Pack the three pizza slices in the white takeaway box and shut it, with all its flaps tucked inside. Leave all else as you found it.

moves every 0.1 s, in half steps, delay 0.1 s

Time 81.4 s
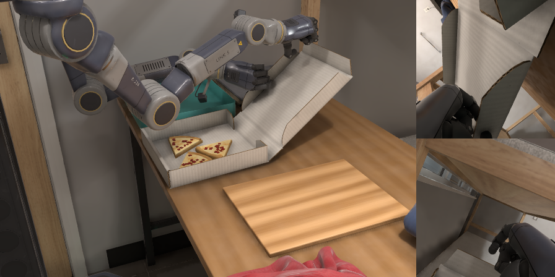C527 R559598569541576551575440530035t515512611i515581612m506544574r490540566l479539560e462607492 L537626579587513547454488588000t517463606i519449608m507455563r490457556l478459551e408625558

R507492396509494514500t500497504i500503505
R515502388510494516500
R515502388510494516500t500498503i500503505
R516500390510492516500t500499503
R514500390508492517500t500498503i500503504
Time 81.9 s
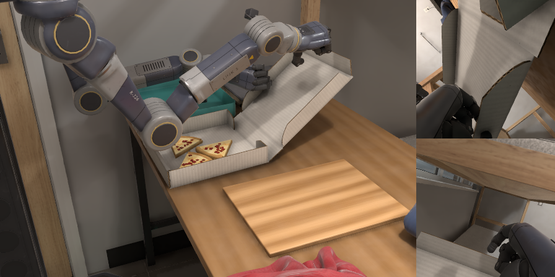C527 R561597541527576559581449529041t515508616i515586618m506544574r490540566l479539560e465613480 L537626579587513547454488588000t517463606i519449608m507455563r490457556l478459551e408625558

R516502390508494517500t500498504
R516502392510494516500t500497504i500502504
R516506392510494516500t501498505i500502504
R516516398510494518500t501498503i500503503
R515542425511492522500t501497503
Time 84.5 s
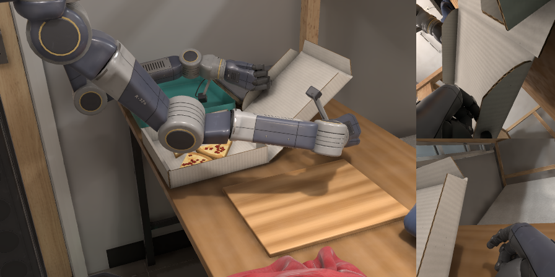C527 R568641520477557579592486537058t515497624i515597625m506544574r490540566l479539560e479608468 L537626579587513547454488588000t517463606i519449608m507455563r490457556l478459551e408625558

R481496535 Lt501495497i501506496
R491496516500500500500 Lt500499500i500501500
Lt500502500i500498500
Lt500503500i500497500
Rt502500500 Lt500504500i499496500
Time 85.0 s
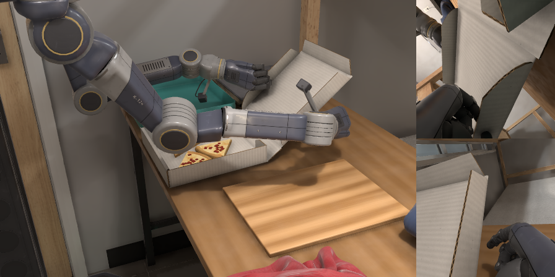C527 R564640529477557579592486537058t513497624i515597625m506544574r490540566l479539560e476610471 L537626579587513547454488588000t517464607i519449608m507455563r490457556l478459551e408625558

Rt503500500 Lt500507501i498489500m500501503r500501502l500501502
Lt500511501i498488500m500501507r500504503l501503503
Rt503499500 Lt500507501m500501509r500501505l500502505
Lt500501499r500501503
Lt500496499i500499500m500500505r500499505l500500502
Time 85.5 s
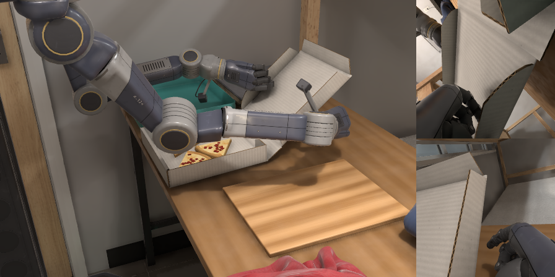C527 R564640529477557579592486537057t515498624i515597625m506544574r490540566l479539560e476610471 L537626579587513547454488588014t517476607i517436608m507457569r490460559l479461554e408625558

L489488496l501500502
L475468489498500500500r500499503
R496498499t501499500 L456456477491496504500r500500502l501500502
L440456461480490511500l500500502
L433466448471482517500
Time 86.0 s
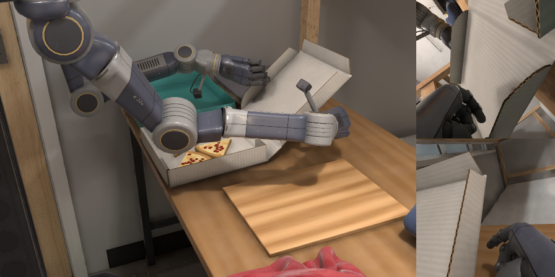C527 R564640529477557579592486537058t516497624i515597625m506544574r490540566l479539560e476610471 L532621576587515547454490588011t517472606i517435608m507457574r490459564l479461558e405626556

L434480445462478521500r500501501
L436488445458476522500
L436492445456474524500
L436492445456474524500
L436492447456474522500
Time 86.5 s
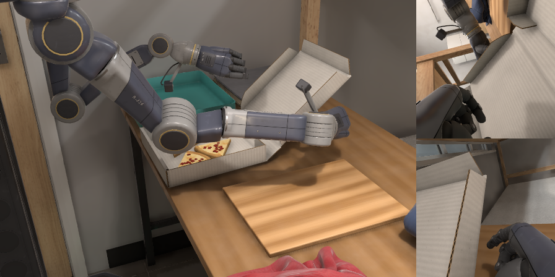C527 R564640529477557579592486537059t515497624i515597625m506544574r490540566l479539560e476610471 L514617562571548552437508578011t517471606i517435608m507457574r490460566l478461559e395627550

L438492444456474522500
Rt500501500 L438494444456474524500
L438498444456472522500
L437502441457470520500
L436510435459468518500t500501500
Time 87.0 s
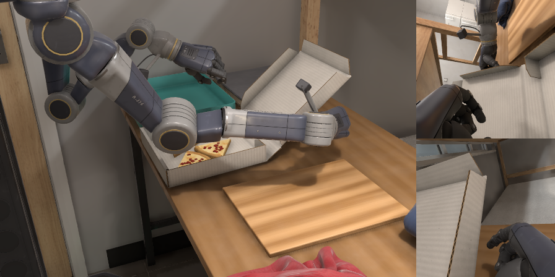C527 R564640529477557579592486537058t515497624i515597625m506544574r490540566l479539560e476610471 L498616548548577542420520556011t517471606i517435608m507457574r490460566l478461559e393627550

Rt501499500 L437520430460466515500
L440532428465462510500t500502500i500498499
L444540427471458507500
L448546424472456504500t500502500i499497500
L450548423474456504500
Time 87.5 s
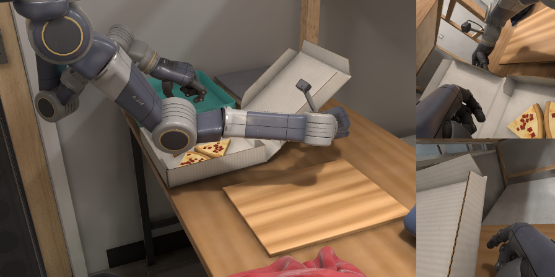C527 R564640529477557579592486537058t515497624i515597625m506544574r490540566l479539560e476610471 L480624526525594522404522515013t517473606i517433607m507457574r490460566l478461559e387627551

L450550425476456503500t500502500i500498500
L450550427478456503500i500499500
L454544435480462503500t500502500i500499500
L464534449482470502500
Rt502499500 L478520468488480501500i500499500
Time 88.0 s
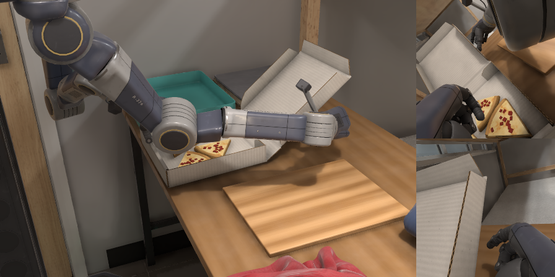C527 R564640529477557579592486537058t515497624i515597625m506544574r490540566l479539560e476610471 L466638506517598510406519473017t517475606i517431608m507457574r490460566l478461559e393627553

L489508486
hold
L498500500
hold
hold
hold
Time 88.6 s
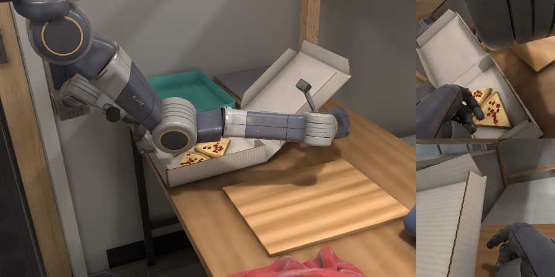C527 R564640529477557579592486537058t515497624i515597625m506544574r490540566l479539560e476610471 L463640502516599506408517464018t517476606i517430608m507457574r490460566l478461559e396627552

R498498502t501500500
hold
hold
hold
L495520505t500498500i500502500
L492542508t500496499i500504499m500500498r500500498l500500499
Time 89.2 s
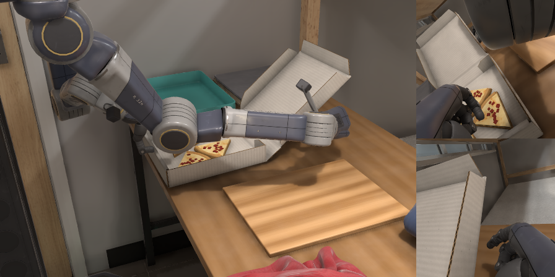C527 R564640529477557579592486537058t515497624i515597625m506544574r490540566l479539560e476610471 L464641502516599506408517464018t517476606i517430608m507457574r490460566l478461559e396627552

R496496501 L494548508502500500500t500499500i500501500m499500500r499500500l500500501
L497542503t500497499i500503499m500500499r500500499l501500499
L498534502t500501500i500501500m500500502r500500501l501500501
L498526502t500498500i500504499m501500500r501500500l501500500
L498514500t500499501i500501501m500500501r500500501l500500501
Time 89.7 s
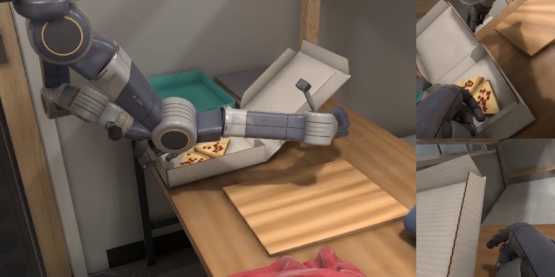C527 R564640529477557579592486537058t515497624i515597625m506544574r490540566l479539560e476610471 L463652503516598507408518464013t517473606i517434607m507457572r490460565l479461559e389627554

L496510499t500499500i500502500
Lt501496499i501504499m499500500r499500498l500499498
Lt501492497i501508497m500500497r500500497l501500497
Lt501492497i501508497r500500497l501500497
Lt501493498i501506498m500500497r500500497l501500497
